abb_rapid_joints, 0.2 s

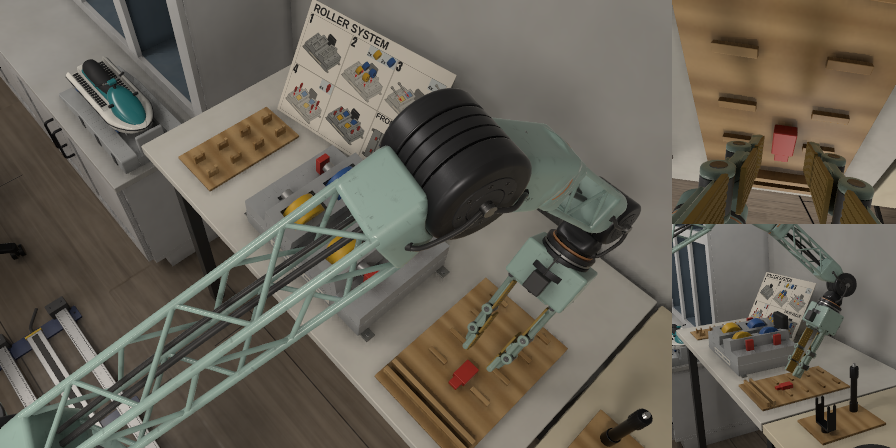R joints 14 57 78 -8 79 -10, 743 -233 68, -57 0 -82, 0 -100 0, 46. Torso joints 161. Camera 230 -343 1092, 39 41 -82, 75 -66 2
MoveAbsJ [14.4,57.2,77.7,-8.4,79.3,-10.5], vmax, fine, tool0;
g_MoveTo 45.8;
Set_torso [160.9];

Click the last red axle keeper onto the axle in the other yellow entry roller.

MoveAbsJ [14.3,57.3,77.7,-8.6,79.5,-10.5], vmax, fine, tool0;
